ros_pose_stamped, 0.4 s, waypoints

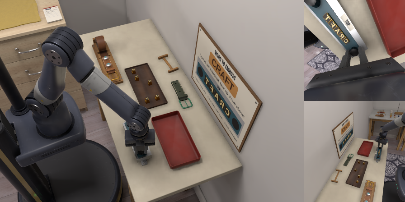R 334 -300 47, 0 0 -100, 92 -39 0, 26. Base. Camera 116 -862 1117, 27 56 -78, 90 -44 0
pose: {position: {x: 0.3338, y: -0.3000, z: 0.0466}, orientation: {x: 0.835, y: 0.551, z: 0.001, w: 0.000}}
gripper: {position: 0.0260}
base: {forward: 0.0000, left: 0.0000, turn_left: 0.000}

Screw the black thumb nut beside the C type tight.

pose: {position: {x: 0.3341, y: -0.3002, z: 0.0465}, orientation: {x: 0.991, y: 0.135, z: 0.000, w: 0.000}}
gripper: {position: 0.0151}
base: {forward: -0.0001, left: 0.0000, turn_left: 0.000}
